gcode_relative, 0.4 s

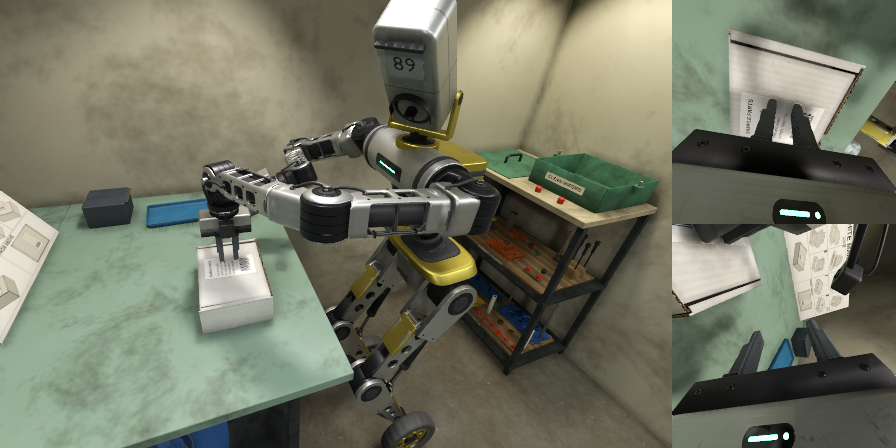R 462 -173 146, 93 -2 -37, 37 -1 93, 60. L 497 -47 83, 2 0 -100, -100 2 -2, 22. Base. Camera 530 660 599, -35 -78 -52, -93 37 7

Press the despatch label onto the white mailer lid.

T2 G91 G1 X-0.5 Y1.9 Z5.6
